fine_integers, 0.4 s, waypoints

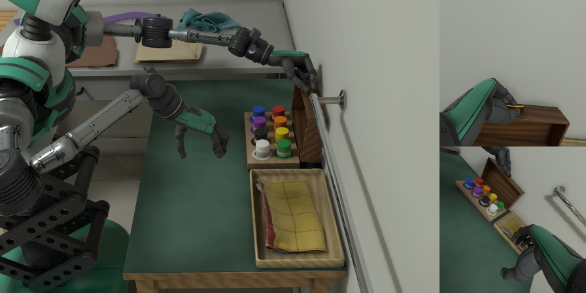R 506 -251 163, 0 0 -100, 97 25 0, 63, tips 15 8 124, 21 86 125, 4 86 125, -13 87 122, -27 89 109. L 793 2 183, 43 -62 -65, -90 -33 -28, 0, tips 16 -37 125, 16 -56 126, 6 -44 68, -10 -40 61, -21 -40 54. Base. Camera 560 -1279 898, -1 82 -58, 100 -1 -2
50590,-25111,16274,19181,24838,-49,6273,1462,802,12426,2149,8572,12505,408,8578,12496,-1280,8656,12153,-2713,8868,10936,79269,182,18276,20796,-16506,11605,0,1597,-3700,12452,1616,-5604,12572,632,-4393,6796,-961,-4038,6051,-2095,-3981,5419,0,0,0

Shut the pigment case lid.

50604,-25099,16256,19183,24840,-54,6286,1471,841,12421,2146,8591,12505,412,8597,12498,-1276,8712,12153,-2700,8870,10948,78696,204,18326,20574,-16643,11838,0,1536,-4150,12335,1683,-5164,12445,628,-4383,6719,-972,-4095,6019,-2008,-3972,5408,1,6,4
